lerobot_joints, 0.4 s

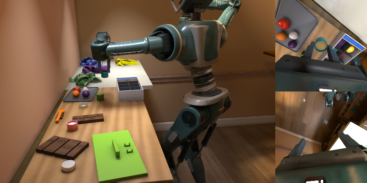R joints -1 121 29 125 -49 92 -136, 296 -293 1160, 0 0 -100, 0 100 0, 110. L joints 82 56 -76 98 -94 97 24, 475 293 982, 0 1 -100, -31 -95 -1, 44. Torso joints 400. Base. Camera -722 1138 1332, 69 -65 -32, -69 -72 -2
{"right_j1.pos": -0.9, "right_j2.pos": 120.9, "right_j3.pos": 29.2, "right_j4.pos": 124.6, "right_j5.pos": -49.2, "right_j6.pos": 92.4, "right_j7.pos": -136.0, "right_grip.pos": 100, "left_j1.pos": 81.8, "left_j2.pos": 55.9, "left_j3.pos": -76.4, "left_j4.pos": 98.4, "left_j5.pos": -94.0, "left_j6.pos": 97.4, "left_j7.pos": 23.6, "left_grip.pos": 40, "t1.pos": 399.9, "forward.pos": 0.0, "left.pos": 0.0, "turn_left.pos": 0.0}

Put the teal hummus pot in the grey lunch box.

{"right_j1.pos": -1.0, "right_j2.pos": 120.8, "right_j3.pos": 29.1, "right_j4.pos": 124.8, "right_j5.pos": -49.4, "right_j6.pos": 92.2, "right_j7.pos": -135.9, "right_grip.pos": 100, "left_j1.pos": 80.5, "left_j2.pos": 58.1, "left_j3.pos": -76.8, "left_j4.pos": 115.9, "left_j5.pos": -92.1, "left_j6.pos": 96.9, "left_j7.pos": 54.7, "left_grip.pos": 38, "t1.pos": 401.8, "forward.pos": 0.0, "left.pos": 0.0, "turn_left.pos": 0.0}
